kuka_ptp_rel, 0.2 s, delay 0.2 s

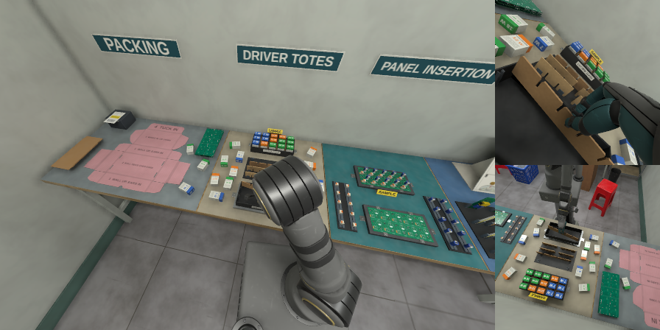R joints -57 30 -28 138 38 -25 4, 424 130 66, 14 0 -99, 98 -11 14, 0, tips 14 34 104, 18 44 106, 4 43 105. Torso joints 541. Base. Camera 15 168 753, 62 7 -78, 12 -99 0

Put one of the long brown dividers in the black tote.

PTP_REL {A1 0.89, A2 1.19, A3 0.99, A4 -0.28, A5 -0.93, A6 -0.78, A7 1.32}
SET_middle({middle_x 0.3, middle_y 1.8, middle_z 1.3})
